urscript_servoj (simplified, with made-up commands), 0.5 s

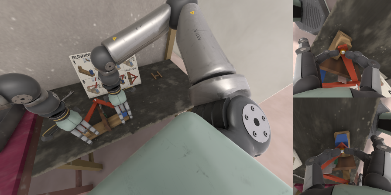R joints 117 30 -115 123 -69 14 9, 433 -125 111, 0 -1 -100, -99 15 0, 7, tips 0 -13 129, 23 78 145, 0 12 131, -23 88 140. L joints 114 24 -113 115 -69 13 20, 458 90 101, 1 0 -100, 94 35 0, 13, tips 0 16 129, 23 -89 140, 0 -15 133, -23 -85 143. Torso joints 687. Base. Camera 113 -48 586, 48 -39 -79, -63 -78 0
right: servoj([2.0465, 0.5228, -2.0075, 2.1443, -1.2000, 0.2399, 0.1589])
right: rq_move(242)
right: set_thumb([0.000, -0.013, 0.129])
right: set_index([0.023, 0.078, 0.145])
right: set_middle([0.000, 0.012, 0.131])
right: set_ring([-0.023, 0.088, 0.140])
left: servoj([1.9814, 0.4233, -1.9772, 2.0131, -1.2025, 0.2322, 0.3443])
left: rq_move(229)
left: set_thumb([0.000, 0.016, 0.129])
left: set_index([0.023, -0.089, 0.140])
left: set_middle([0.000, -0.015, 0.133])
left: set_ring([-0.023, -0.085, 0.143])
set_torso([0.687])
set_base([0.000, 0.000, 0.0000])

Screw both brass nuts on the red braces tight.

right: servoj([2.0461, 0.5231, -2.0074, 2.1437, -1.1999, 0.2399, 0.1616])
right: rq_move(255)
right: set_thumb([0.000, 0.012, 0.108])
right: set_index([0.023, 0.079, 0.145])
right: set_middle([0.000, -0.026, 0.090])
right: set_ring([-0.023, 0.089, 0.140])
left: servoj([1.9940, 0.4230, -1.9949, 2.0178, -1.1852, 0.2395, 0.0744])
left: rq_move(212)
left: set_thumb([0.000, 0.021, 0.129])
left: set_index([0.023, -0.091, 0.138])
left: set_middle([0.000, -0.018, 0.133])
left: set_ring([-0.023, -0.088, 0.141])
set_base([0.000, 0.000, -0.0001])
